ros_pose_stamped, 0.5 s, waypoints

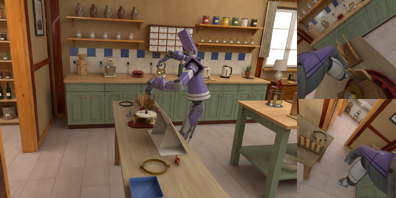R 372 -399 373, 0 0 -100, 97 26 0, 56, tips 15 11 125, 24 82 125, 6 82 125, -10 40 66. L 422 204 154, 2 -6 -100, -40 91 -6, 0, tips 15 -36 124, 16 -55 126, 7 -45 63, -10 -44 55. Base. Camera 100 2430 779, 14 -95 -27, -99 -16 5
right_pose: {position: {x: 0.3718, y: -0.3994, z: 0.3731}, orientation: {x: 0.608, y: 0.794, z: -0.001, w: 0.001}}
right_gripper: {position: 0.0560}
right_thumb: {thumb_x: 0.0148, thumb_y: 0.0110, thumb_z: 0.1245}
right_index: {index_x: 0.0239, index_y: 0.0821, index_z: 0.1250}
right_middle: {middle_x: 0.0062, middle_y: 0.0820, middle_z: 0.1249}
right_ring: {ring_x: -0.0099, ring_y: 0.0404, ring_z: 0.0660}
left_pose: {position: {x: 0.4220, y: 0.2036, z: 0.1538}, orientation: {x: -0.204, y: 0.978, z: -0.032, w: 0.003}}
left_gripper: {position: 0.0000}
left_thumb: {thumb_x: 0.0148, thumb_y: -0.0364, thumb_z: 0.1245}
left_index: {index_x: 0.0161, index_y: -0.0551, index_z: 0.1258}
left_middle: {middle_x: 0.0068, middle_y: -0.0451, middle_z: 0.0631}
left_ring: {ring_x: -0.0100, ring_y: -0.0436, ring_z: 0.0555}
base: {forward: 0.0000, left: 0.0000, turn_left: 0.000}

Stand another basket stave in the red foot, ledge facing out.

right_pose: {position: {x: 0.3718, y: -0.3995, z: 0.3731}, orientation: {x: 0.608, y: 0.794, z: -0.001, w: 0.001}}
right_gripper: {position: 0.0564}
right_thumb: {thumb_x: 0.0149, thumb_y: 0.0110, thumb_z: 0.1237}
right_ring: {ring_x: -0.0100, ring_y: 0.0405, ring_z: 0.0658}
left_pose: {position: {x: 0.4220, y: 0.2038, z: 0.1462}, orientation: {x: -0.204, y: 0.978, z: -0.031, w: 0.003}}
left_thumb: {thumb_x: 0.0160, thumb_y: -0.0494, thumb_z: 0.1200}
left_index: {index_x: 0.0180, index_y: -0.0416, index_z: 0.1210}
left_middle: {middle_x: 0.0068, middle_y: -0.0451, middle_z: 0.0630}
left_ring: {ring_x: -0.0100, ring_y: -0.0437, ring_z: 0.0555}
base: {forward: 0.0002, left: 0.0002, turn_left: 0.000}
